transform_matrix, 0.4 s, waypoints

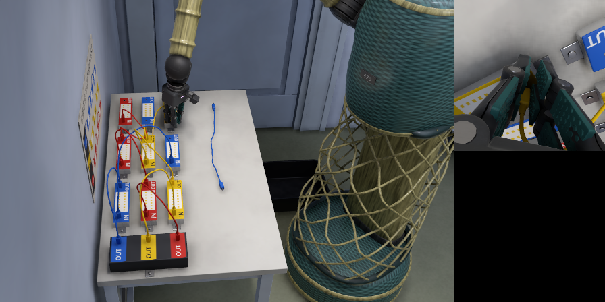R 648 -432 43, 4 -12 -99, 97 25 1, 11. Camera 1385 810 1219, -46 -58 -68, -81 59 4
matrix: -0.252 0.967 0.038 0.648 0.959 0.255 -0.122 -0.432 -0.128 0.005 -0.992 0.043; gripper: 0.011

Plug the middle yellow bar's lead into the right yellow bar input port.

matrix: -0.249 0.968 0.036 0.647 0.960 0.252 -0.121 -0.433 -0.126 0.005 -0.992 0.045; gripper: 0.026
